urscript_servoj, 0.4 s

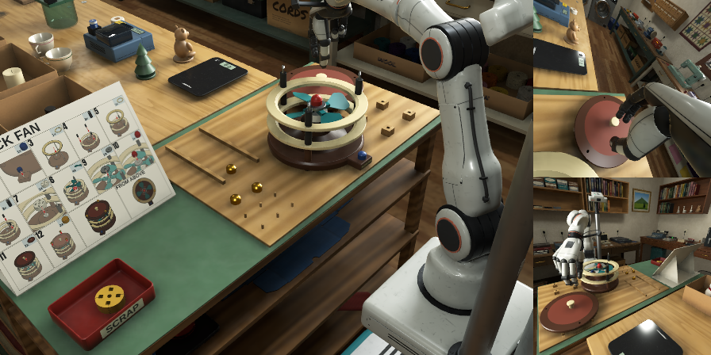R joints 22 18 77 -29 59 7, 696 -273 158, -1 0 -100, 78 -63 -1, 44, tips 21 34 176, 33 99 177, 9 99 178, -14 57 94, -31 55 85. Torso joints 305. Base. Camera -240 860 883, 56 -54 -62, -71 -70 -3
servoj([0.3776, 0.3216, 1.3366, -0.5117, 1.0369, 0.1142])
rq_move(173)
set_thumb([0.021, 0.034, 0.176])
set_index([0.033, 0.099, 0.177])
set_middle([0.009, 0.099, 0.178])
set_ring([-0.014, 0.057, 0.094])
set_little([-0.031, 0.055, 0.085])
set_torso([0.305])
set_base([0.000, 0.000, 0.0000])

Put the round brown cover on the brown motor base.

servoj([0.4469, 0.4422, 1.2401, -0.4533, 0.9714, 0.0618])
rq_move(174)
set_little([-0.030, 0.056, 0.084])
set_base([0.000, 0.000, 0.0002])
